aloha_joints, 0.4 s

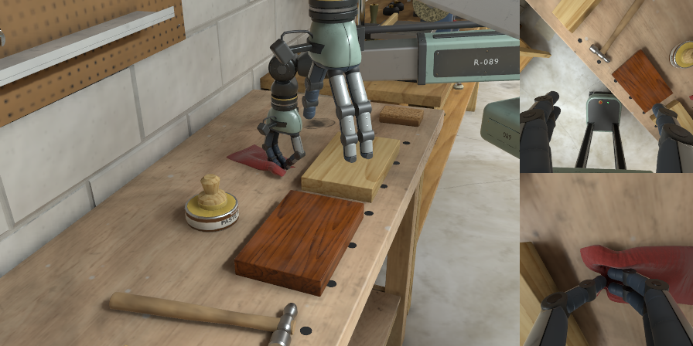R joints 31 87 157 -1 -85 29, 547 -477 15, 2 -3 -100, 50 -86 4, 1, tips 0 -9 141, 12 10 143, -12 10 143. L joints -16 113 267 0 -113 106, 658 -6 314, 0 0 -100, 0 -100 0, 126, tips 0 75 145, 12 -74 147, -12 -74 147. Torso joints 664. Camera 969 613 615, -28 -84 -47, -94 34 -5
[-0.281, 1.967, 0.267, -0.001, -1.968, 1.852, 1.00, 0.000, 0.075, 0.145, 0.012, -0.074, 0.147, -0.012, -0.074, 0.147, 0.546, 1.512, 0.157, -0.017, -1.477, 0.500, 0.01, 0.000, -0.009, 0.141, 0.012, 0.010, 0.143, -0.012, 0.010, 0.143, 0.664]

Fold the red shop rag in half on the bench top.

[-0.281, 1.967, 0.267, -0.001, -1.968, 1.852, 1.00, 0.000, 0.075, 0.145, 0.012, -0.074, 0.147, -0.012, -0.074, 0.147, 0.548, 1.507, 0.159, -0.017, -1.473, 0.499, 0.08, 0.000, -0.014, 0.145, 0.012, 0.013, 0.146, -0.012, 0.014, 0.146, 0.664]
